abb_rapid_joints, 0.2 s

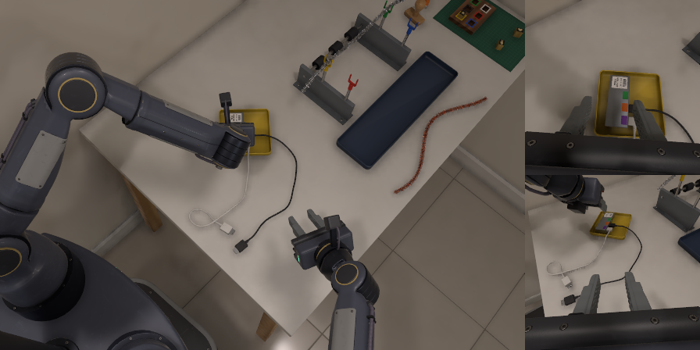R joints 69 45 70 107 -15 36 111, 497 -202 168, 38 71 -59, 88 -47 0, 33. L joints -13 57 18 87 94 -67 118, 596 87 96, 49 42 -76, 66 -75 1, 55. Torso joints 499. Camera 146 -309 1158, 35 22 -91, 63 -77 6
T_ROB_R: MoveAbsJ [69.0,45.1,69.8,106.8,-15.1,36.1,110.6], vmax, fine, tool0;
T_ROB_R: g_MoveTo 32.7;
T_ROB_L: MoveAbsJ [-13.2,57.1,18.4,86.6,93.7,-67.4,118.2], vmax, fine, tool0;
T_ROB_L: g_MoveTo 55.2;
Set_torso [499.2];

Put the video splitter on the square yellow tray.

T_ROB_R: MoveAbsJ [68.9,45.1,69.8,106.8,-15.1,36.0,110.6], vmax, fine, tool0;
T_ROB_L: MoveAbsJ [-14.3,55.2,19.8,89.7,94.5,-69.5,120.0], vmax, fine, tool0;
